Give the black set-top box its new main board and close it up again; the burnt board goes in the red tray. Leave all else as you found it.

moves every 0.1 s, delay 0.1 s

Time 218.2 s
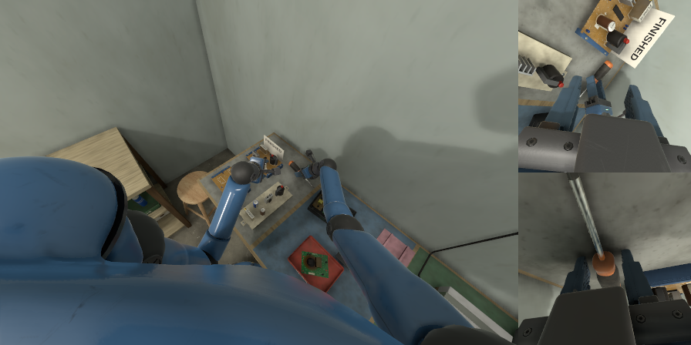C555 R557699388469584544419500442042e565627286 L506652362531573561517433572056e456650265

hold
R500494499
R500484499
R500474500
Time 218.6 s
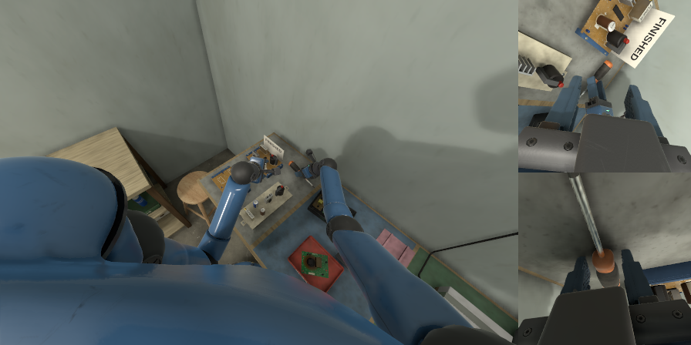C555 R557697388469584544419500442042e565628286 L506652362531573561517433572056e456650264

R499466500
R499465500
R500470499
R500479500
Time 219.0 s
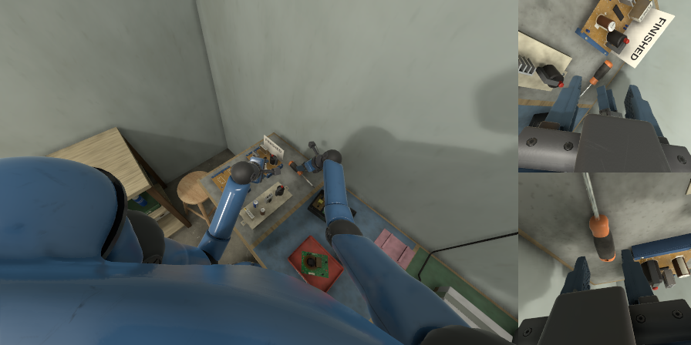C555 R557682388469584544419500442042e565630283 L506652362531573561517433572056e456650265

R500491500
hold
hold
hold
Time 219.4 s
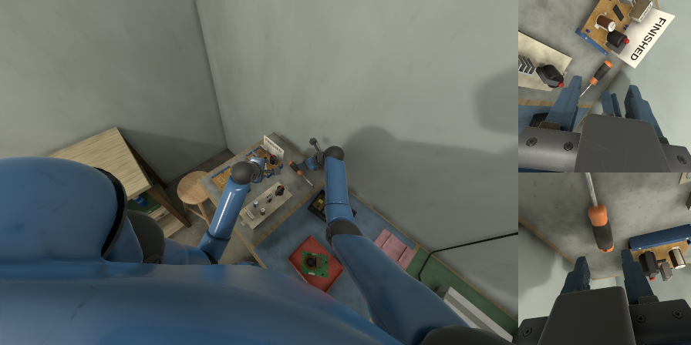C555 R557679388469584544419500442042e565630283 L506652362531573561517433572056e456650265

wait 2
B496495497
B490486491
B483477485
B477470481
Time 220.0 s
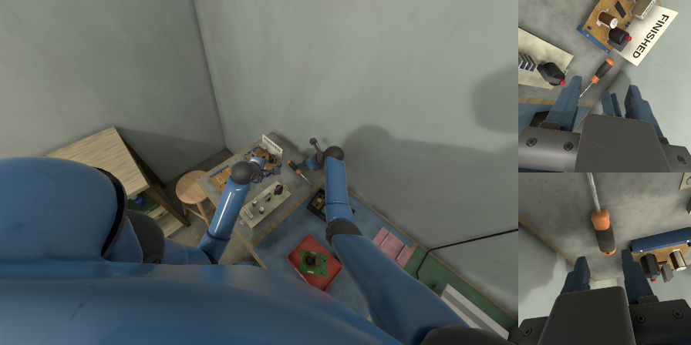C556 R558680387469585543419500442042e568630279 L507653361532573560517433572056e460649261

B473465478
B472463477
B473465477
B476469480
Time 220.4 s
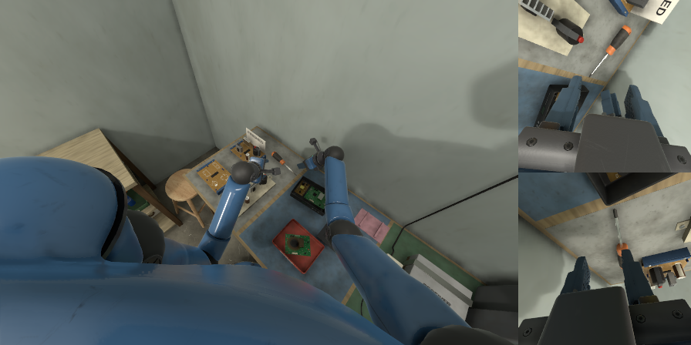C555 R557679388469584544419500442042e564630284 L506652362531573561518433572056e456650265

B481476484
B488484489
B495493494
hold
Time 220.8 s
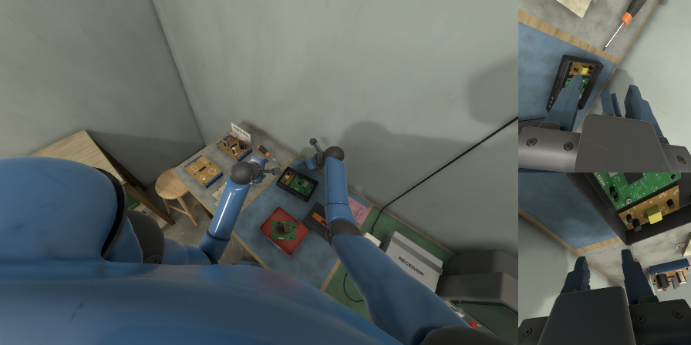C555 R557679389468584544419500442042e564630284 L506652362531573561518433572056e455650266

hold
hold
hold
hold
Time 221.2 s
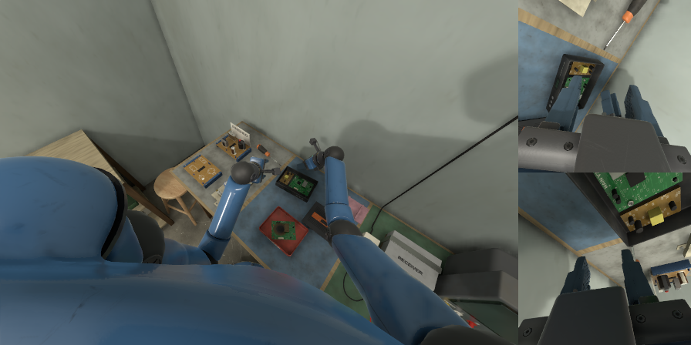C556 R558680388469584544419500442042e565630282 L507652361531573561517433572056e457650264

hold
hold
hold
R499500501
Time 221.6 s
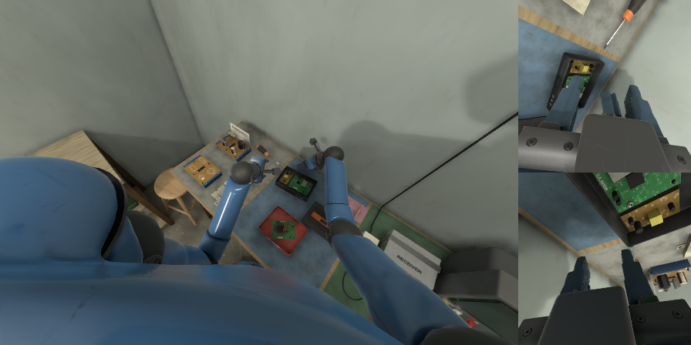C555 R557679388469584544419500442042e564630283 L506652362531573561517433572056e456650265

R500499499 L500500500500500500481
R508495492500500498500 L510503495500506503500
R517490483501501494500 L521508489500513506500
R526483474502501491500 L533513484500519509500
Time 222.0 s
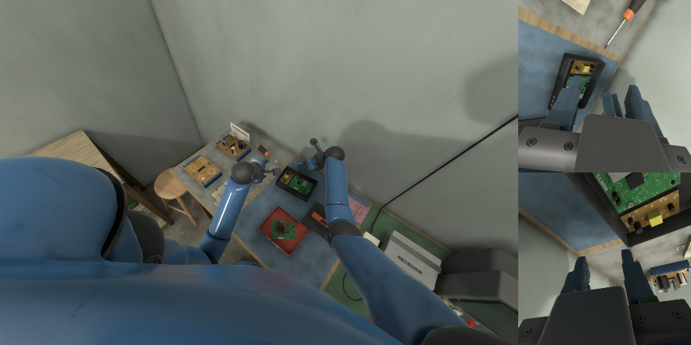C555 R560678386471585544419502442042e565633279 L509653360533574559524433571056e457650265

R533479466502501489500 L542517479499525512500
R538477462502501487500 L547519476499529514500
R539475461502502486500 L549520475499531515500
R540474460501502486500 L549521475499532515500
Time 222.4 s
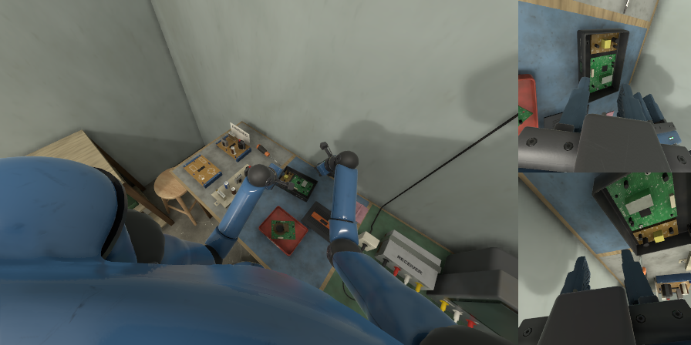C555 R575669371487587548419519444042e566641266 L528661351538582544561443554037e463649270

R541474459501501486500 L549521475499532514500
R541474459502501486500 L549521475499532514500
R541474460502502486500 L549521475499532515500
R541474460501502486500 L548520475499531515500
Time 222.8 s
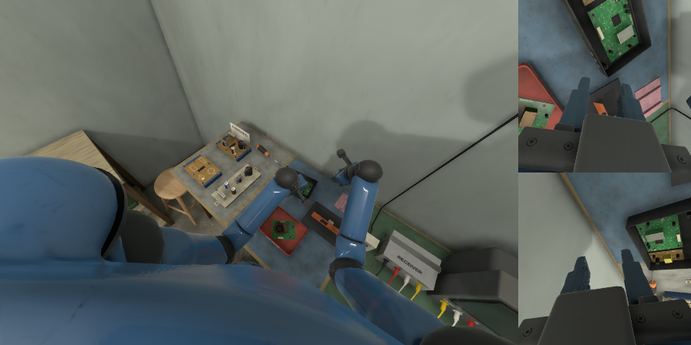C555 R590658355504586550423535446042e566644257 L548670342536590527588459521037e472646276

R541474459501501486500 L547520476499531515500
R541473459502501486500 L547520476499532515500
R540473460502502486500 L546520476499531514500
R538475462501502487500 L543518478500529513500
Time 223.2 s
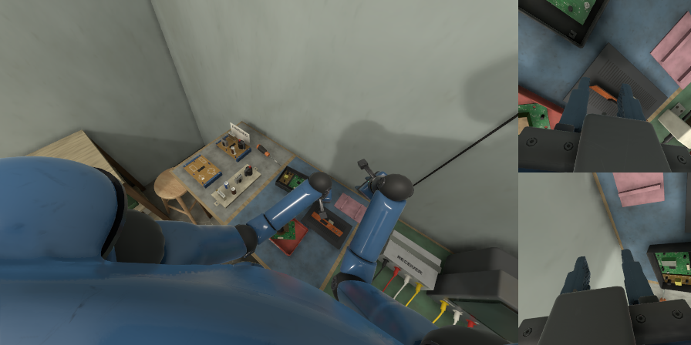C555 R608646337523582553431552450042e567647248 L569680331522597511595481475037e490639282

R535477465501502488500 L538516482500526512500
R528481472501501490500 L530513486499520510500
R520486480501501493500 L521509490499515507500
R511492490501500496500 L511505494500509503500
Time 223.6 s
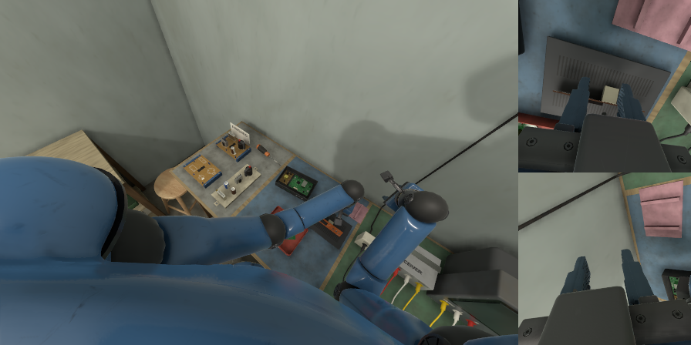C555 R624636321539574554441566453042e567648242 L587687322505600504579499438037e513621287

R503497497500500498500
hold
hold
L496508496
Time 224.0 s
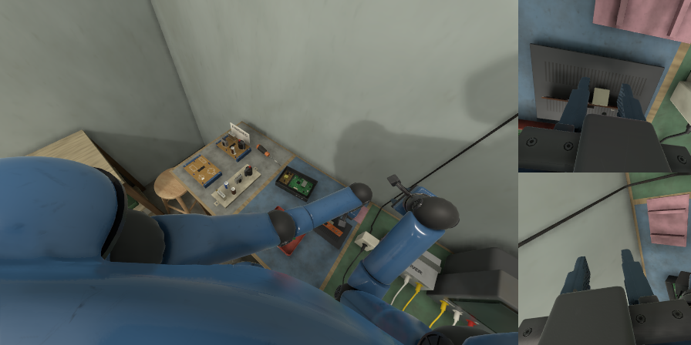C555 R626634319541573554443567453042e568648242 L589688321503600504575500434037e515621286

L494515492
L494515492
L494512494
L495510495
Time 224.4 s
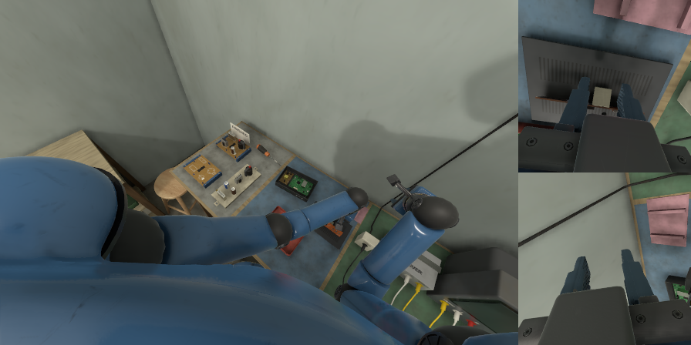C555 R626635319541573554443567453042e568648242 L587693318503600504575500434037e512623285

L496508496
L497505498
hold
L501500500
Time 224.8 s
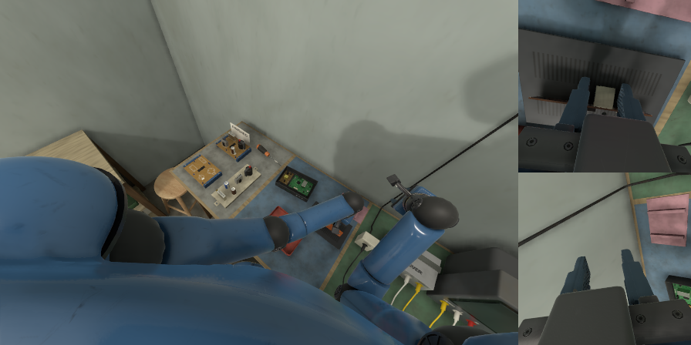C555 R626635319541573554443567453042e568648242 L585697317503600504575500434037e511625284

L501500500500500500462
hold
hold
hold
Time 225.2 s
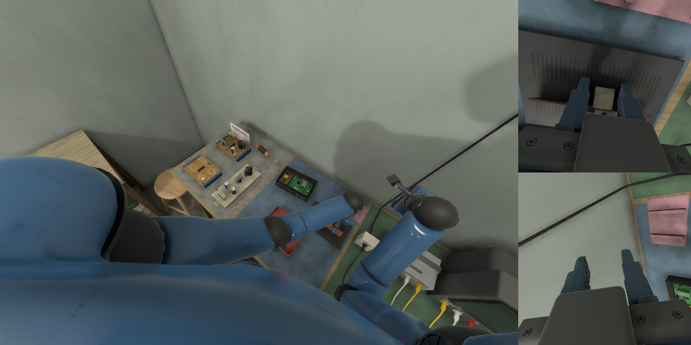C555 R626635319541573554443567453042e568648242 L586697317503600504575500434037e511625284

hold
hold
hold
hold
L498487501
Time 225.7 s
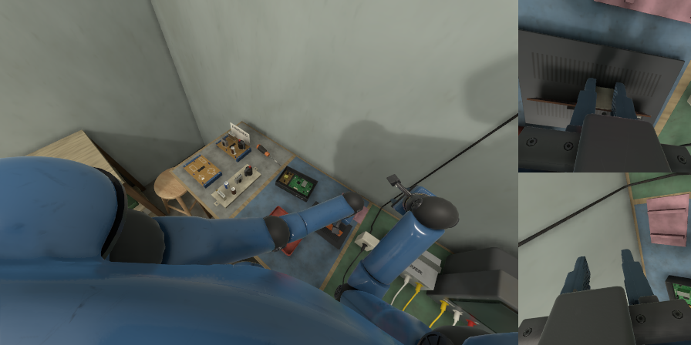C555 R626635319541573554443567453042e568648242 L586697317503600504575500434023e511625284

L495474505502499499500
L486472518505498495500
L475475531508497492500
R499499500 L467478540510496490500
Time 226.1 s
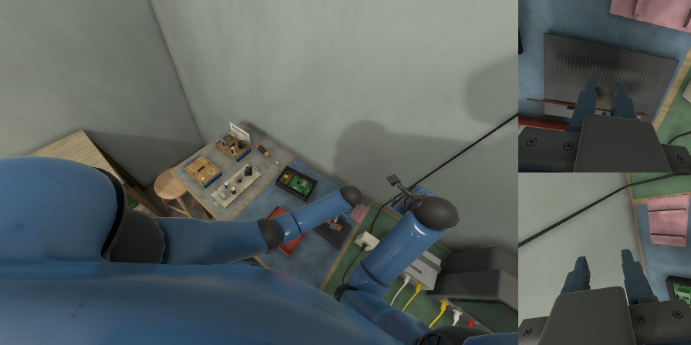C555 R626635319541573554443567453042e567648242 L581687322509599509577499436023e505629283

L464481545511496490500
L463487547512496490500
L462493547514495490500
L463498545514495491500
